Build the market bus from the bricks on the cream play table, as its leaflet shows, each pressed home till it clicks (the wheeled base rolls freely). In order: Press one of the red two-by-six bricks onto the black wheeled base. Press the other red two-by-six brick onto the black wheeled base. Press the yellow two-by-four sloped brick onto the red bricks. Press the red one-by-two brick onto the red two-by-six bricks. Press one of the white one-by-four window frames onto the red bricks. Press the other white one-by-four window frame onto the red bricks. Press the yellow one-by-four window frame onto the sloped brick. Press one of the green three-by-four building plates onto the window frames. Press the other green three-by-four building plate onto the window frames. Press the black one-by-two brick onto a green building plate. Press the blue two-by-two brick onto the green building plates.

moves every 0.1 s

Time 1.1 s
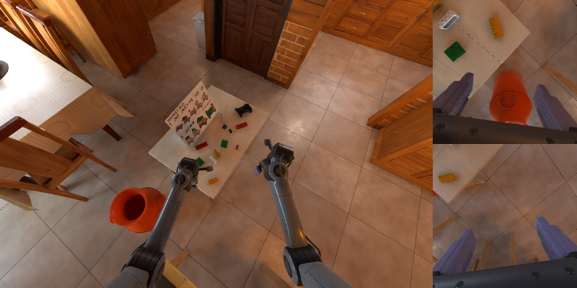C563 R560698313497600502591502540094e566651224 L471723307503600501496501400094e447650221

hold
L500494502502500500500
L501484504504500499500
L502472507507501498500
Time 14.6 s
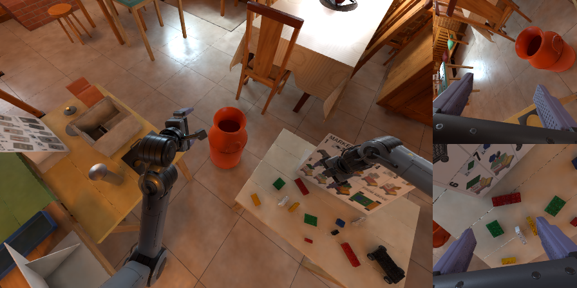C563 R622686302500600500539500408094e640580241 L477621332523561576506577436094e448648225

R500514500e500514500 L500499500e500511511
R500516500e500516500 Le501512513
R500517500e500517500 Le501513514
R500519500e500519499 Le501513515
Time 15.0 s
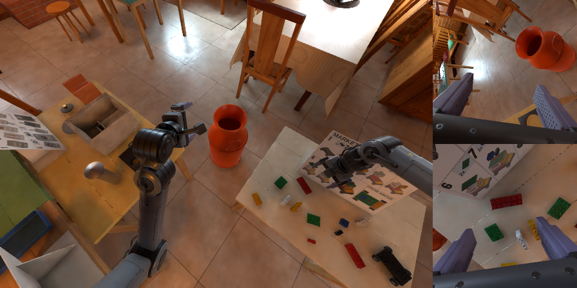C563 R622687302500600500539500408094e640581241 L477615332523561576506577436094e448647230

R500519500e500519500 Le502513515
R500521500e500520500 Le502513516
R499521500e500520500 Le502513517
R499522500e500521500 Le503512517
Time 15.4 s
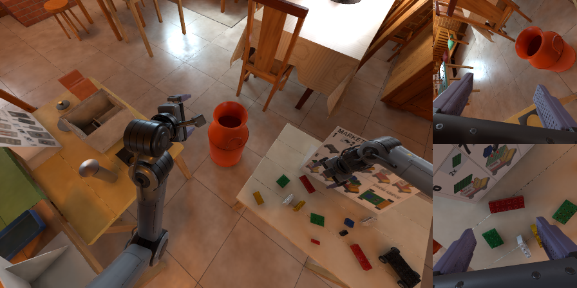C563 R622687302500600500539500408094e640580241 L477605332523561576506577436094e449643237

R500521500e500521500 Le503512516
R501521500e500520500 Le503511516
R501521500e500520500 Le503511516
R500520500e500520500 Le503510516
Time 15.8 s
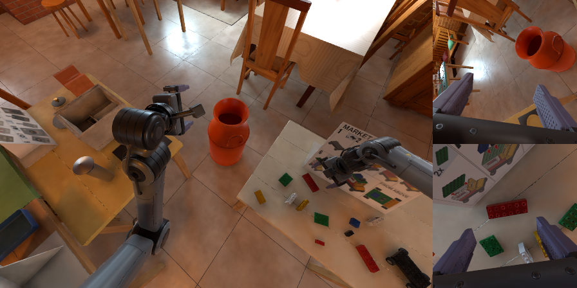C563 R622688302500600500539500408094e640580241 L477596332523561576506577436094e450639245

R500520500e500519500 Le503509516
R500519500e500519499 Le503509516
R500517500e501519499 Le504509516
R500515499e501518498 Le504508515
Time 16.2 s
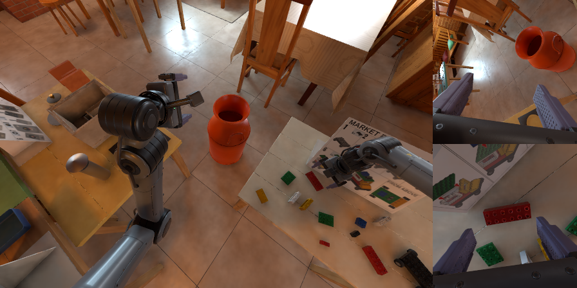C563 R622687302500600500539500408094e640580241 L477587332523561576506577436094e452634252

R500513500e501515499 L500500500e503506512
R500512500e500512500 L500501500e502505509
R500510501e500509500 Le501504507
R500508500e500507500
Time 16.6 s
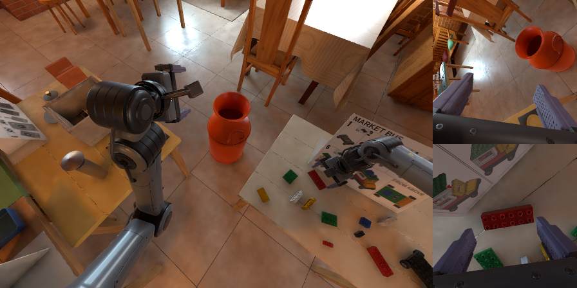C563 R622686302500600500539500408094e640580241 L477582332523561576506577436094e453631256

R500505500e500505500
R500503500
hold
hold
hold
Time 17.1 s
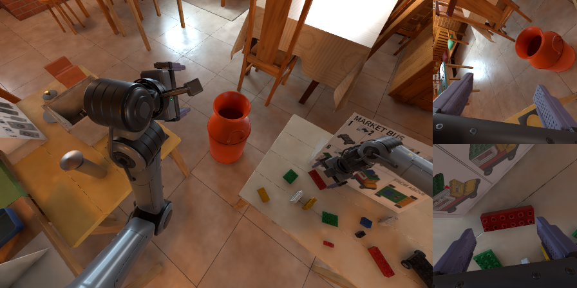C563 R622687302500600500539500408094e640581241 L477581332523561576506577436094e453631257

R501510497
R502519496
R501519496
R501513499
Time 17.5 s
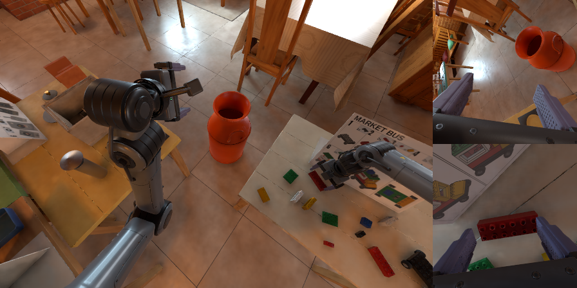C563 R623693300500600500539500408094e640583241 L477581332523561576506577436094e453631257

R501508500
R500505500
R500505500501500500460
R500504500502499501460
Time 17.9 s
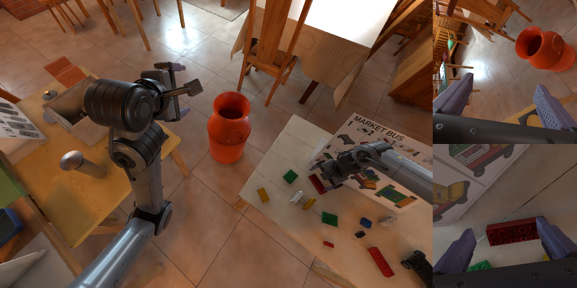C563 R623694301500600498539498408094e639584242 L477581332523561576506577436094e453631257

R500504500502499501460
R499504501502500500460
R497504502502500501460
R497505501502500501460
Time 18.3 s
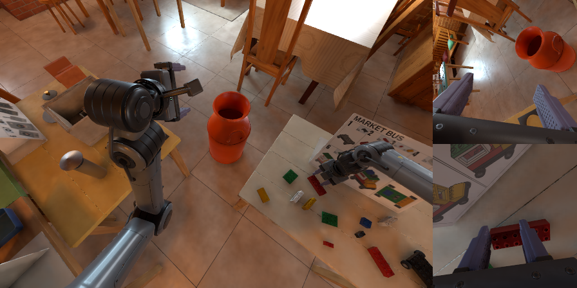C563 R623694301500600499539499408041e639584242 L477581332523561576506577436094e453631257

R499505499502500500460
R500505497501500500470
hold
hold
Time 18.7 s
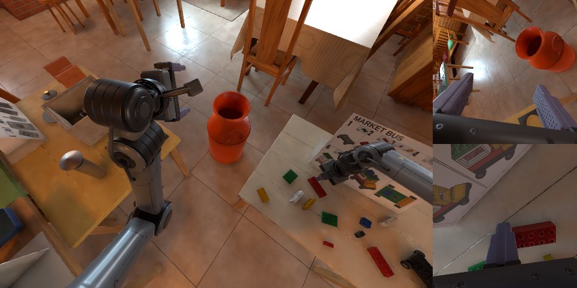C563 R623694301499600500539500408000e639584242 L477581332523561576506577436094e453631257

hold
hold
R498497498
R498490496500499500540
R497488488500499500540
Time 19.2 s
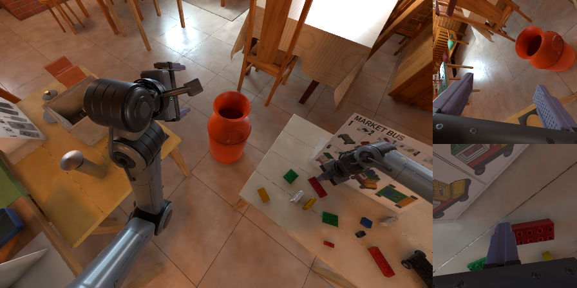C563 R623692300499600500540500408000e640583240 L477581332523561576506577436094e453631257

R495493480500500499540
R494498479500500500540
R495500485500500500540
R498500493500500500540
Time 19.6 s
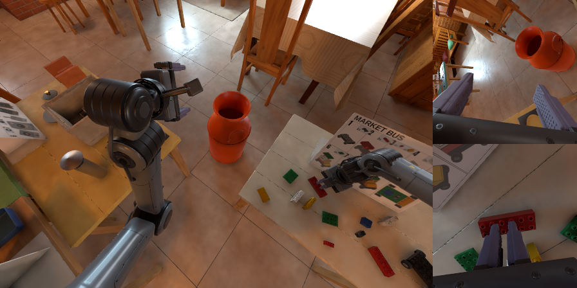C563 R620690292500600500540500408020e643580235 L477581332523561576506577436094e453631257

R500500498500500500540
R500500500500500500540
R500500500500500500540
R500500500500500500530
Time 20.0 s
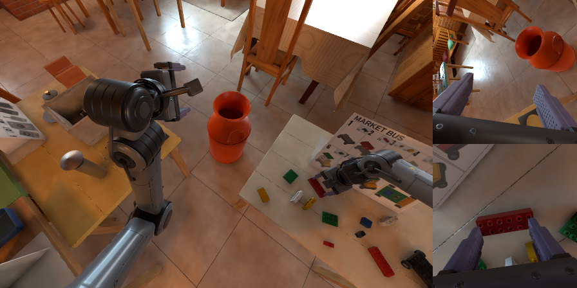C563 R620690292500600500540500408078e643580234 L477581332523561576506577436094e453631257

hold
hold
hold
R500502500
R500509500
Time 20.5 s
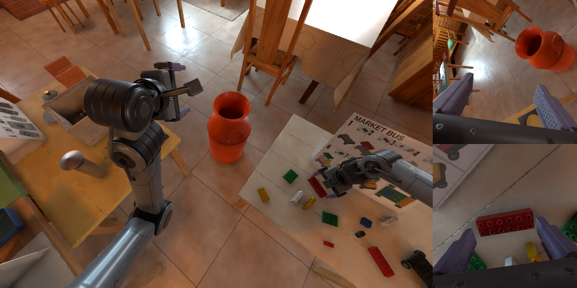C563 R620690292500600500540500408094e643580234 L477581332523561576506577436094e453631257

R500515499
R500512499
R500506500
hold
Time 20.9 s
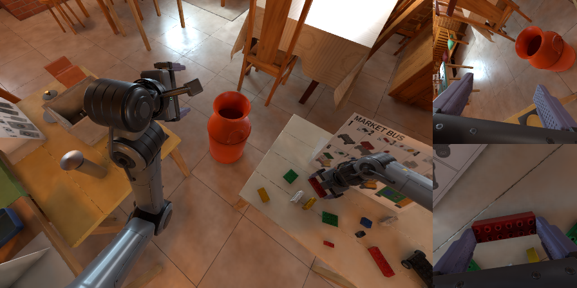C563 R620695291500600500540500408094e642582236 L477581332523561576506577436094e453631257

hold
R500501500500500500460
R500501500500500500460
R500501500500500500460
R500501500500500500460
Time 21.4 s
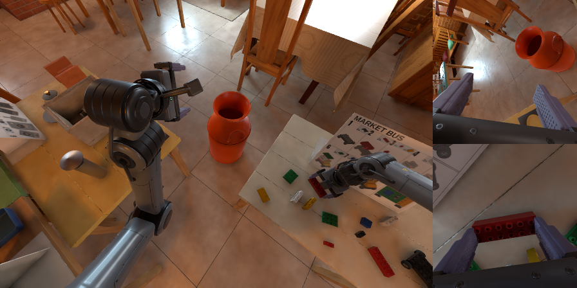C563 R620695291500600500540500408089e642582236 L477581332523561576506577436094e453631257

R499501500500500500490
R499501500500500500490
R499501500500500500490
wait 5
R504492496
R510484490500499500500
R522484479
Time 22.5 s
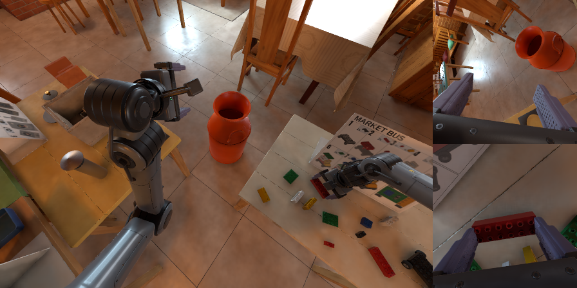C563 R623691289500600500540500409089e644579232 L477581332523561576506577436094e453631257

R532489469
R537492464
R538493463
R538494463500499501500
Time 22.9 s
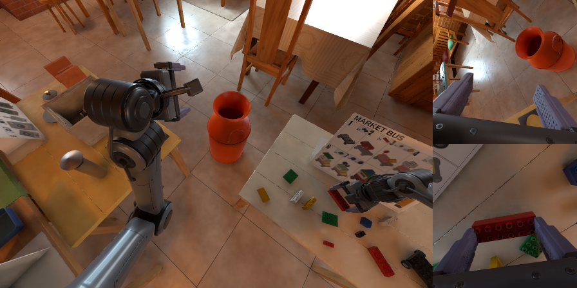C563 R638687274500600500541500409089e647570218 L477581332523561576506577436094e453631257

R538494464
R538493463
R538493463e499485474
R538494463500499499500e498486475
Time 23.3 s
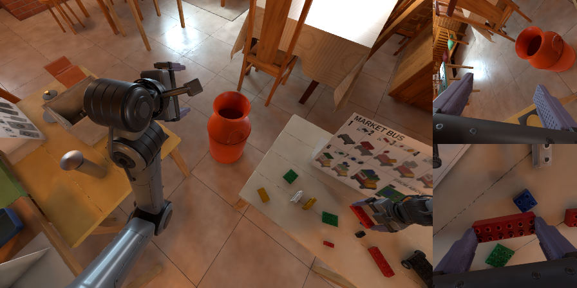C563 R655684258499600500542500409089e648562205 L477581332523561576506577436094e453631257

R538493464e497486479
R538493464e497487482
R538493463e497490485
R538493463500499500500e497490487
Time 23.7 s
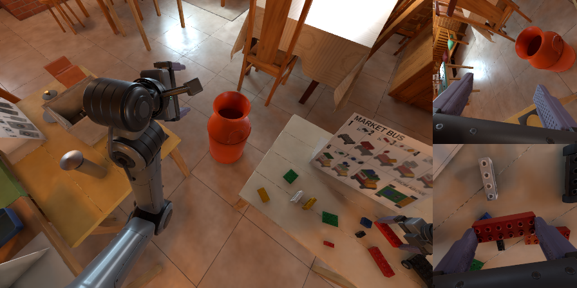C563 R673681242500600500542500409089e646556197 L477580332523561576506577436094e453630257

R538494463
R538494464
R538494464
R538493464
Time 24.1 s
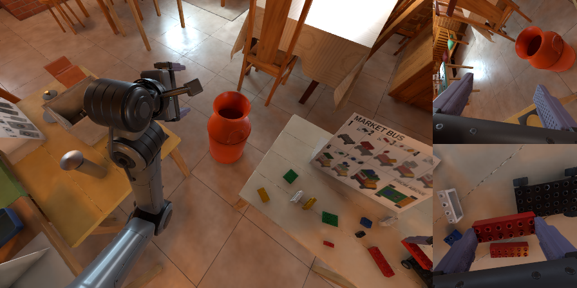C563 R690678225500600500543500410089e646554194 L477581332523561576506577436094e453631257

R537493464500499500500
R536496465
R533500469
R520509481
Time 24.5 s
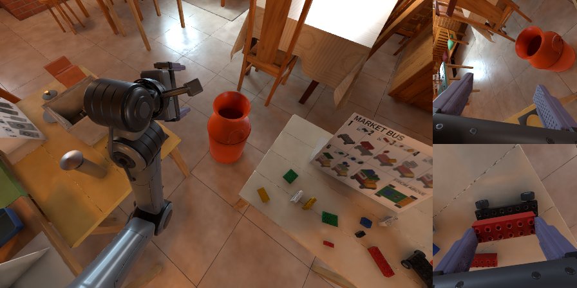C563 R704676212499600500544501410089e646557197 L477581332523561576506577436094e453631257

R507516493
R500513500
R499506501
hold
